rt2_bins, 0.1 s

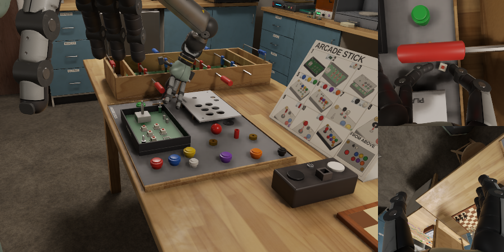R 493 -265 417, 0 0 -100, 0 100 0, 126, tips 0 -75 145, 23 74 147, 0 74 147, -23 74 147. L 296 626 31, -41 -26 -87, -45 89 -5, 26, tips 0 23 145, 23 -102 129, 0 -21 147, -23 -102 129. Base. Camera 655 -545 507, -20 88 -44, 97 23 2

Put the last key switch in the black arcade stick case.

0 128 128 128 128 128 128 0 128 128 128 128 128 128 128 128 128 128 128 128 128 128 127 129 129 128 201 128 128 128 128 128 128 128 128 128 128 128 128 128 128 128
